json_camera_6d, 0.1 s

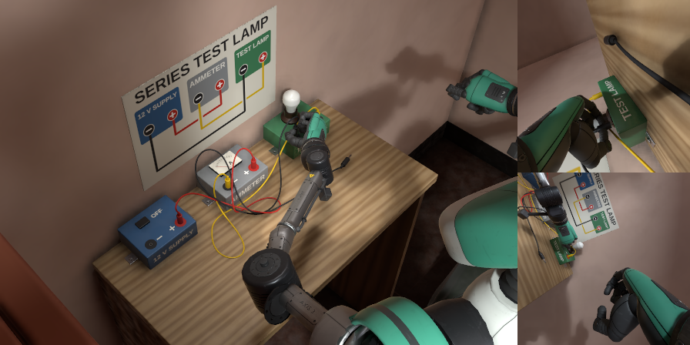R 456 -159 1368, -13 0 99, -86 -50 -11, 11, tips 17 28 106, 18 66 107, 6 44 74, -10 40 66, -22 39 60. L 83 -113 1527, -66 -30 68, -71 55 -44, 0, tips 17 -36 105, 19 -57 109, 6 -45 62, -10 -44 56, -22 -42 51. Base. Camera 1153, -1 -65 -76
{"right": {"position": [0.456, -0.159, 1.368], "rotation": [-0.499, 0.864, -0.070, -0.856, -0.504, -0.113], "gripper": 0.011, "thumb": [0.017, 0.028, 0.106], "index": [0.018, 0.066, 0.107], "middle": [0.006, 0.044, 0.074], "ring": [-0.010, 0.040, 0.066], "little": [-0.022, 0.039, 0.060]}, "left": {"position": [0.083, -0.113, 1.527], "rotation": [0.242, 0.780, 0.577, -0.708, 0.548, -0.445], "gripper": 0.000, "thumb": [0.017, -0.036, 0.105], "index": [0.019, -0.057, 0.109], "middle": [0.006, -0.045, 0.062], "ring": [-0.010, -0.044, 0.056], "little": [-0.022, -0.042, 0.051]}, "base": [0.000, 0.000, 0.000]}

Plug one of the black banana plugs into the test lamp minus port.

{"right": {"position": [0.455, -0.160, 1.368], "rotation": [-0.499, 0.864, -0.070, -0.856, -0.504, -0.113], "gripper": 0.011, "thumb": [0.017, 0.029, 0.106], "index": [0.017, 0.066, 0.107], "middle": [0.006, 0.044, 0.074], "ring": [-0.010, 0.040, 0.066], "little": [-0.021, 0.039, 0.059]}, "left": {"position": [0.082, -0.108, 1.532], "rotation": [0.241, 0.784, 0.572, -0.707, 0.545, -0.450], "gripper": 0.000, "thumb": [0.021, -0.058, 0.091], "index": [0.023, -0.034, 0.092], "middle": [0.007, -0.045, 0.062], "ring": [-0.010, -0.044, 0.056], "little": [-0.022, -0.042, 0.050]}, "base": [0.000, 0.000, -0.001]}
